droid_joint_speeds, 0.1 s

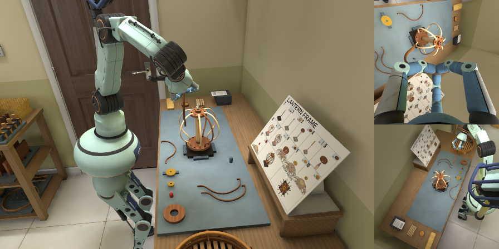R joints 54 16 85 37 107 -102, 342 -220 469, 15 69 -71, 62 50 61, 4, tips 0 -9 131, 7 2 130, -12 7 132. Torso joints 307. Base. Camera 310 -1094 851, 4 85 -52, 100 -7 -5

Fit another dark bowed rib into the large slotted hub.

[-0.78, 0.07, -0.32, -0.28, 0.02, -0.39, 1.00, 0.000, 0.000, 0.000, 0.000, 0.000, 0.000, 0.000, 0.000, 0.000, 0.000, 0.000, 0.000, 0.00]
